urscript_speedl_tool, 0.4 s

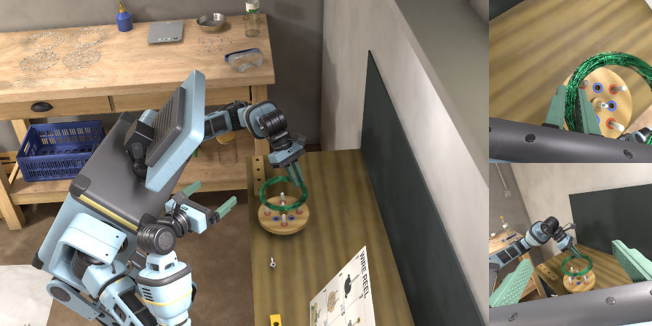R -141 986 1088, 61 7 79, 79 -4 -61, 110. L 96 1229 1398, 35 85 -39, -75 1 -66, 14. Camera 1375, -4 63 77, 100 6 0

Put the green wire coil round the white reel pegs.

speedl(in_tool([0.000, 0.000, 0.000, 0.00, 0.00, 0.00]), a=5) # right
rq_move(0) # right
speedl(in_tool([-0.051, 0.002, 0.077, 0.00, 0.01, 0.00]), a=5) # left
rq_move(237) # left
